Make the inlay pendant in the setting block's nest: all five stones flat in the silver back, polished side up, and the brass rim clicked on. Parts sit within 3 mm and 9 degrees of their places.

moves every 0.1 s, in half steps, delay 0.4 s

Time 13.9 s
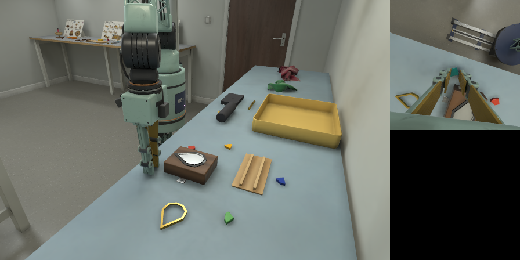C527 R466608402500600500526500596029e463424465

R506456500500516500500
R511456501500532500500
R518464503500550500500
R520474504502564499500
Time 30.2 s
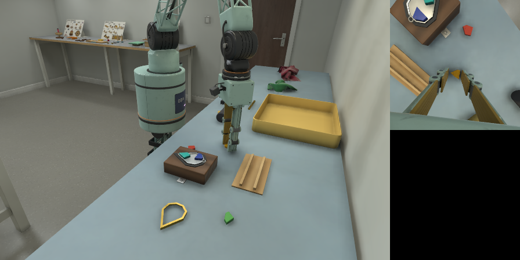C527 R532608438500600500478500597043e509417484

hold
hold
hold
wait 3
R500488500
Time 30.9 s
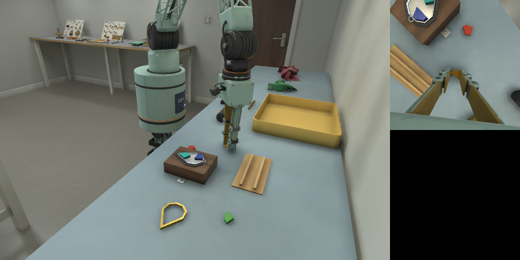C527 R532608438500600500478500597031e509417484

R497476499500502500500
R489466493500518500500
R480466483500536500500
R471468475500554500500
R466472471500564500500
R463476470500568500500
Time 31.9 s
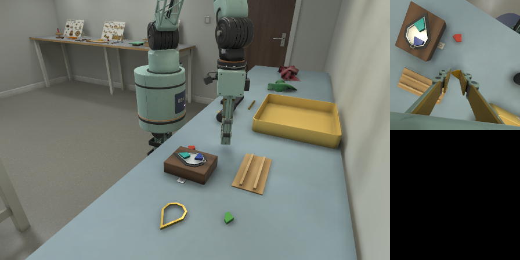C527 R528600434500600499509501600031e502412487

R463486470500570500500
R463488470500570500500
R463490470499570503500
R463494470499568503500
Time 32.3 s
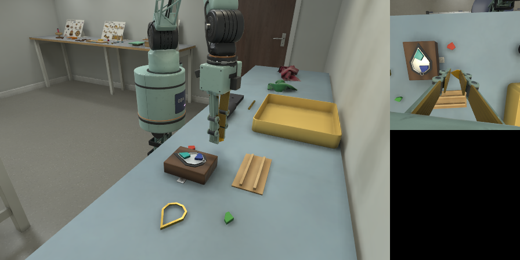C527 R519595427501600500563500578031e495410486

R461494470499568503500
R461496468500570500500
R465500469500568500500
R466506473499560503500
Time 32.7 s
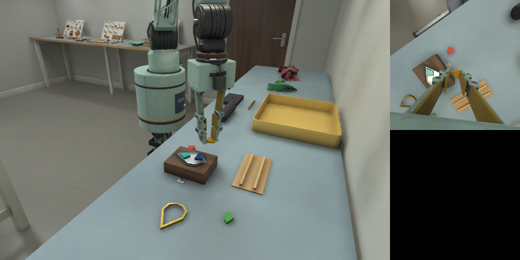C527 R511592420501600500594499535031e489410484

R472512477499550503500
R483516484498534501500
R491518492498520501500
R497512497
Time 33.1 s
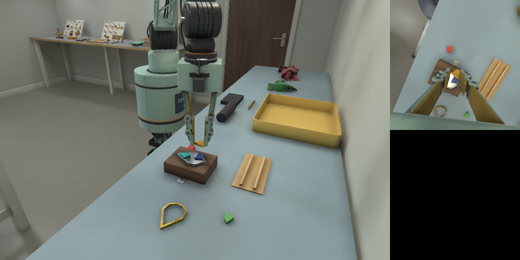C527 R503591414501600501599499484031e484411481

R497504499
hold
hold
R498504501
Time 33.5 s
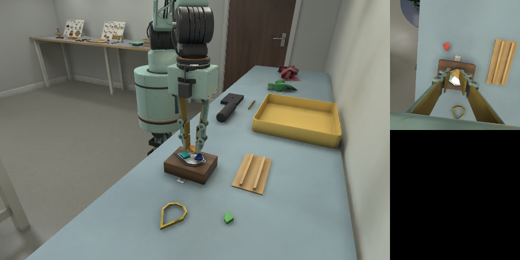C527 R499594410500600500590500457031e482414477

R498508501500502500500
R500508500
R500506500
R499504498
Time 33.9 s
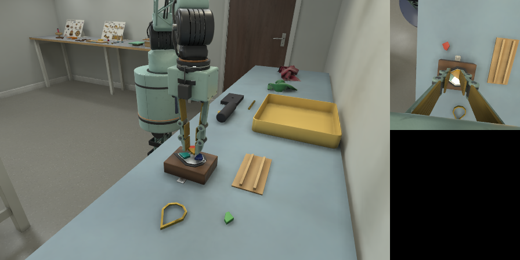C527 R498595410500600500590500457031e482414477

R500502494
R500500492
R500500494
hold
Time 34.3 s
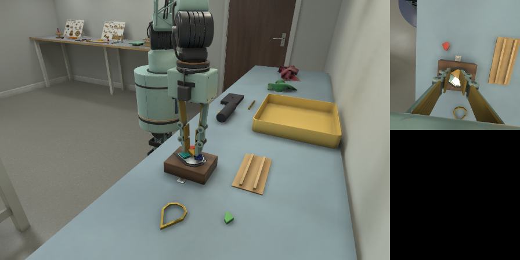C527 R498596410500600500590500456031e482415476

hold
hold
R500500500500500500503
hold
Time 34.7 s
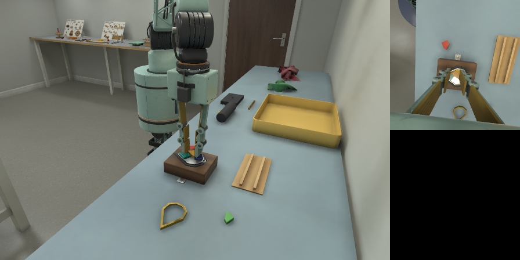C527 R498597409500600500590500456031e482416475

hold
hold
hold
hold
R500488500500500500507
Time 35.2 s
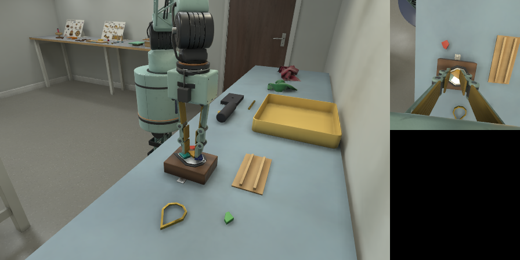C527 R498597408500600500590500456034e482416475

R499476504
R498468520500508500500
R499470536500518500500
R496484556500526500500
R497500570500532500500
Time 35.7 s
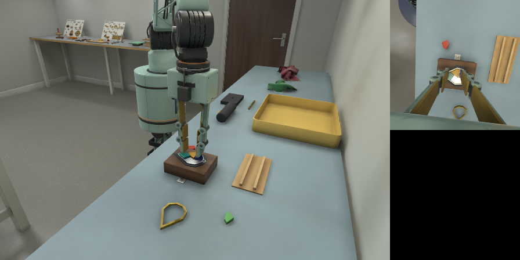C527 R498595408500600500590500456041e482415476

R497516576502536499500
R496526575502534499500
R496540562502528499500
R496548549503522501500
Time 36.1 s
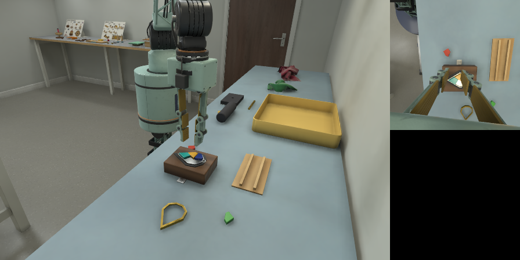C527 R497590418500600499582499443041e481409483

R499542530504514501500
R500528513
R499514504502502499500
hold
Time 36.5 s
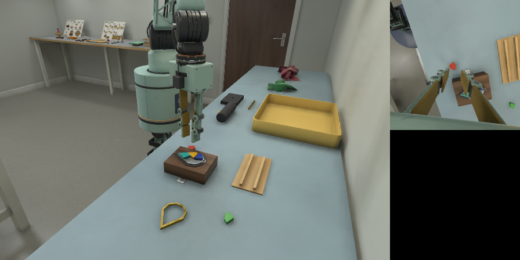C527 R496596431500600498568498427041e482407486

hold
hold
R499508498
R499516498
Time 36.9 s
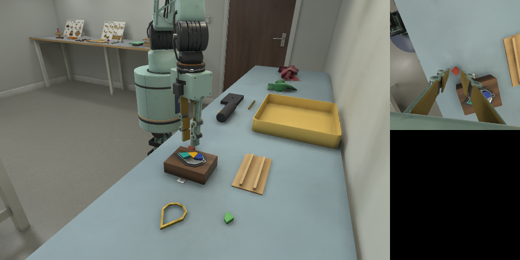C527 R496603435500600500563500422041e484410482

R499522498
R500522500
R500518500
R500514500
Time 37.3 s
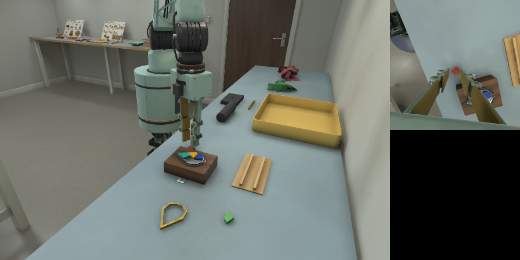C527 R496604435500600500563500422041e484411482

hold
hold
hold
R500500500500500500485
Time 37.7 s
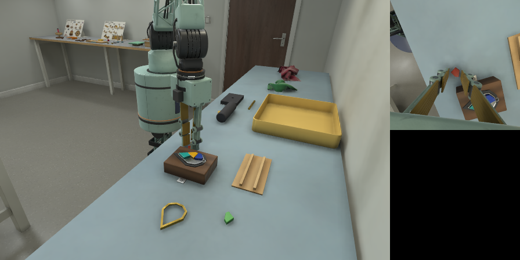C527 R496608435500600500563500422041e485414478

hold
hold
hold
hold
hold
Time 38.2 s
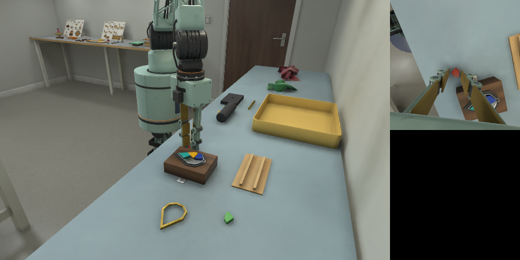C527 R496608435500600500563500422041e485414478

R500488500
R500476500
R501464502
R499462498
R500456485500494500500
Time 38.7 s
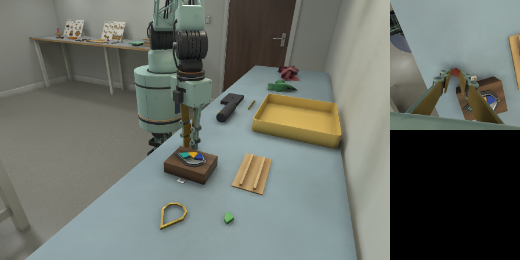C527 R496608435500600500563500422028e485414478

R499454469500486500500
R499458448502478499500
R498466434503472501500
R497480423501468502500
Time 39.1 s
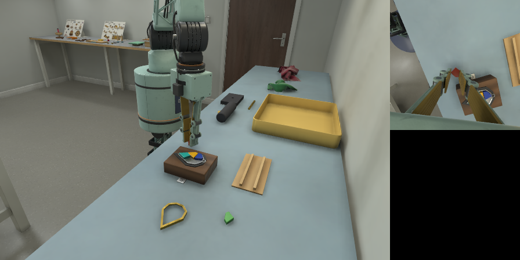C527 R496602435500600500563500422028e483410483

R497488423500468500500
R497494423498468501500
R498500425498468501500
R498510434497472499500
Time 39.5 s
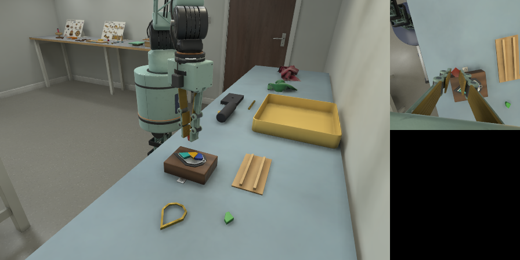C527 R496593425500600500574500433028e481407485

R497516444497476499500
R499520463496484499500
R500518481496492501500
R498512494
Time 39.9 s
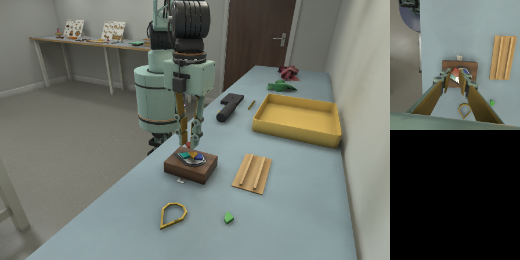C527 R496591409500600501588501453028e480413478

hold
hold
hold
R501504497
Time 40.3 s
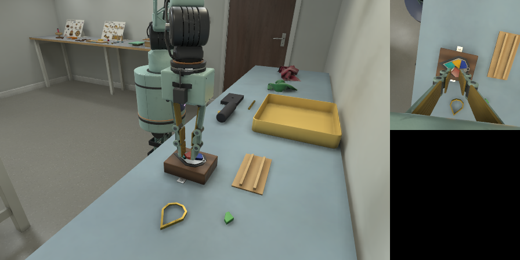C527 R495594400500600501593501464028e480418472

R501506497
R499508498
R500506500
R501504504
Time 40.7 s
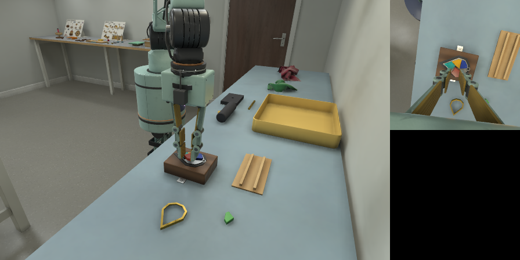C527 R495595400500600500593500464028e480418472

R502502506
R500500506
R502500506
hold
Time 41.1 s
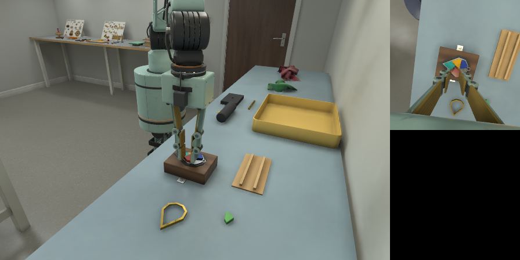C527 R495596400500600500593500464028e480419471

hold
hold
R500500500500500500503
hold
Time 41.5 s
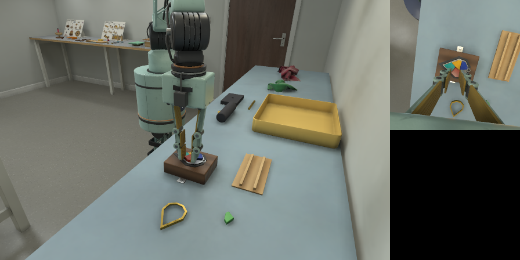C527 R495597401500600500593500464028e480419472

hold
hold
hold
hold
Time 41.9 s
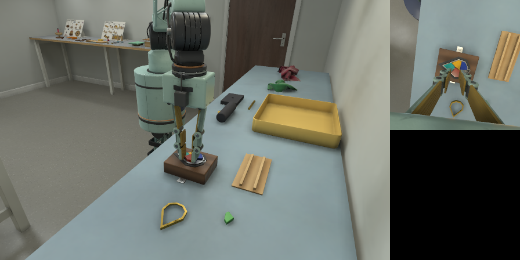C527 R495597401500600500593500464031e481419472

R498488501500500500503
R501476497
R511470482
R523476459500498500500
R533488437500496500500
R541496424500494500500
R545506417500494500500
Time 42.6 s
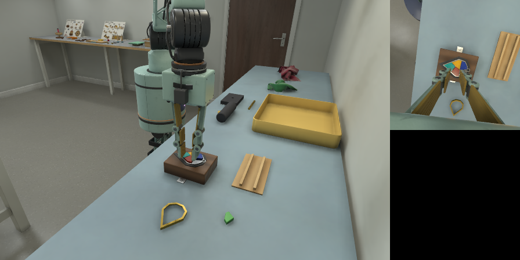C527 R495594401500600500593500464033e480417473

R547510414
R547516416497496499500
R546518419497494497500
R543524417495494497500
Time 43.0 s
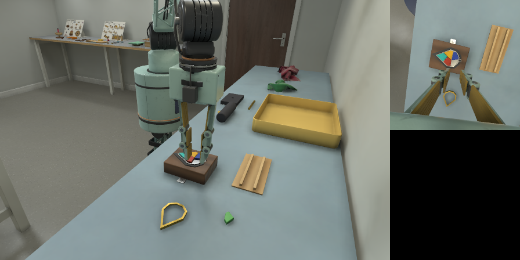C527 R502590389500600500594501467034e483422470

R542528420495494497500
R539532431
R531534444496496499500
R518530465
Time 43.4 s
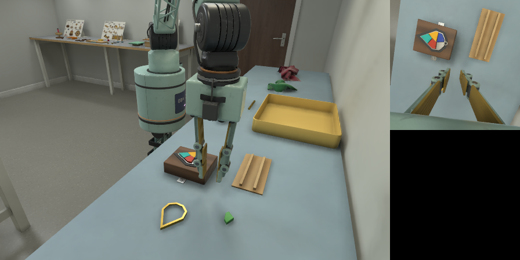C527 R512593372499600502595501470034e489435460

R509526482
R502512493
R501504497
hold
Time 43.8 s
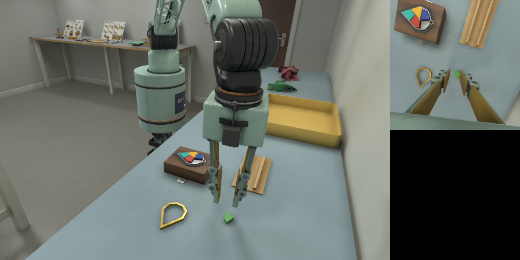C527 R520599357499600502596501473034e494450451

hold
R500510500
R501518497499502498500
R501524497
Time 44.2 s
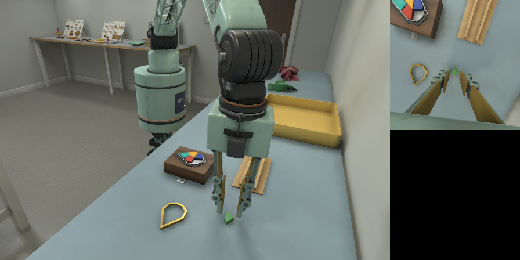C527 R522602355500600501597501474034e495453449

R499522498500502500500
R500518500
R500512500
R500506500
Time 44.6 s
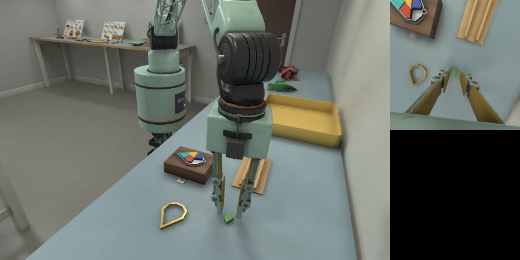C527 R522604355500600500596500473034e495453449

hold
hold
hold
R500500500500500500486
